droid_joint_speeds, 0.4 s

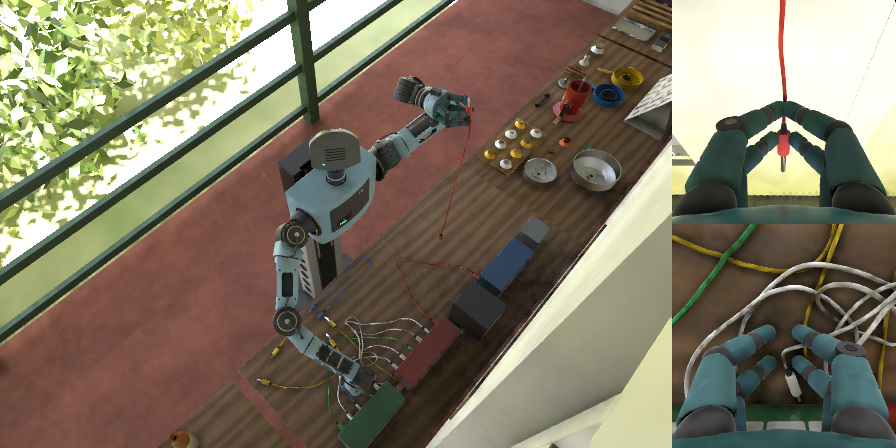R joints 55 50 -74 67 77 -82 -74, 477 -374 819, -19 0 -98, 0 100 0, 15, tips 19 -16 131, 19 16 131, -19 16 131, -19 -16 131. L joints 132 68 -46 126 69 -93 -40, 329 267 1591, 99 0 16, 0 100 0, 0, tips 19 5 130, 19 -5 131, -19 -12 131, -19 12 131. Torso joints 759. Base. Camera 780 -661 2594, -40 35 -85, 71 70 -5

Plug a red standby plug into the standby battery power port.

[0.00, 0.00, 0.00, 0.00, 0.00, 0.00, 0.00, 0.99, 0.000, 0.010, 0.000, 0.000, -0.011, 0.000, 0.000, -0.011, 0.000, 0.000, 0.009, 0.000, 0.00, 0.00, 0.00, 0.00, 0.00, 0.00, 0.00, 1.00, 0.000, 0.000, 0.000, 0.000, 0.000, 0.000, 0.000, 0.000, 0.000, 0.000, 0.000, 0.000, 0.000, 0.000, 0.000, 0.000]
